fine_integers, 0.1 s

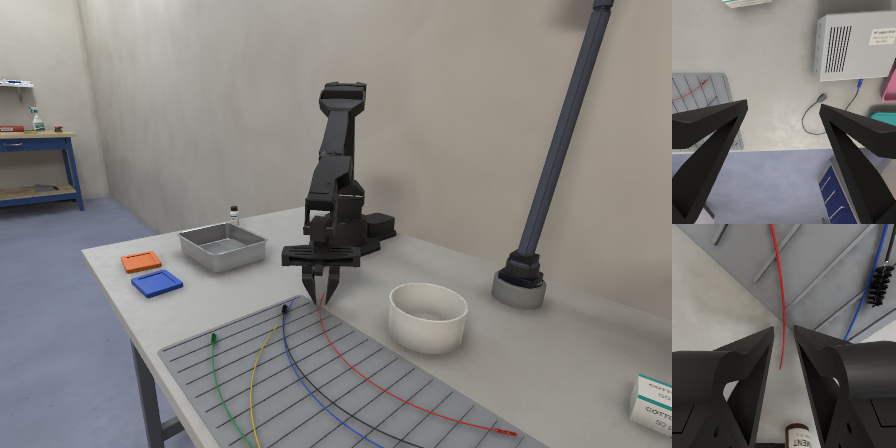R 340 -250 13, -2 -1 -100, 74 -67 -1, 18. L 335 328 230, 5 5 -100, 5 100 6, 66. Camera 760 235 373, -65 -69 -30, -73 68 3
34044,-25009,1287,28672,12743,-377,1800,33508,32833,23011,772,30887,854,6600

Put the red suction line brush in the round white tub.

34052,-25019,1182,28688,12712,-314,1787,33514,32822,23017,776,30878,848,6600
